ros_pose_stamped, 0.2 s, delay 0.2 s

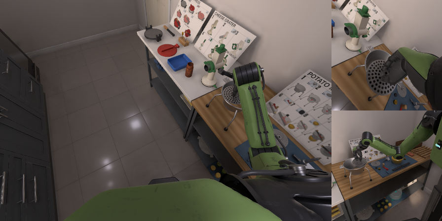R 501 -387 1122, -1 -7 -100, 65 -76 4, 13, tips 15 29 124, 24 56 125, 7 58 124, -10 43 55. Base. Camera 118 -7 1633, 52 -5 -85, -10 -99 0
pose: {position: {x: 0.5014, y: -0.3867, z: 1.1222}, orientation: {x: 0.938, y: 0.344, z: -0.018, w: 0.029}}
gripper: {position: 0.0128}
thumb: {thumb_x: 0.0148, thumb_y: 0.0291, thumb_z: 0.1241}
index: {index_x: 0.0239, index_y: 0.0561, index_z: 0.1252}
middle: {middle_x: 0.0066, middle_y: 0.0577, middle_z: 0.1242}
ring: {ring_x: -0.0099, ring_y: 0.0429, ring_z: 0.0555}
base: {forward: 0.0000, left: 0.0000, turn_left: 0.000}

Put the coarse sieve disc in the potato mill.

pose: {position: {x: 0.5336, y: -0.4432, z: 1.0847}, orientation: {x: 0.953, y: 0.302, z: -0.015, w: 0.026}}
gripper: {position: 0.0000}
thumb: {thumb_x: 0.0167, thumb_y: 0.0491, thumb_z: 0.1181}
index: {index_x: 0.0222, index_y: 0.0487, index_z: 0.1225}
middle: {middle_x: 0.0056, middle_y: 0.0459, middle_z: 0.1178}
ring: {ring_x: -0.0099, ring_y: 0.0423, ring_z: 0.0560}
base: {forward: 0.0000, left: 0.0000, turn_left: -0.001}
